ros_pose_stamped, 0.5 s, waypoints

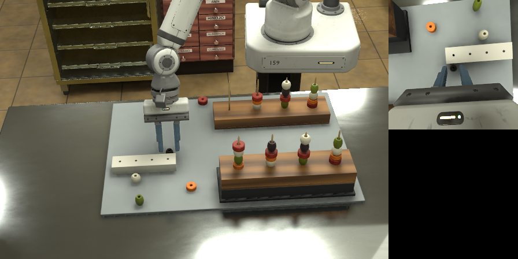R 578 -328 941, 37 4 -93, 10 -99 0, 30. Camera 1651 -162 1930, -75 -7 -65, -6 100 -4
pose: {position: {x: 0.5776, y: -0.3284, z: 0.9408}, orientation: {x: -0.980, y: -0.049, z: -0.191, w: 0.011}}
gripper: {position: 0.0301}

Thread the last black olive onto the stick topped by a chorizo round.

pose: {position: {x: 0.5775, y: -0.3276, z: 0.9264}, orientation: {x: -0.980, y: -0.049, z: -0.191, w: 0.011}}
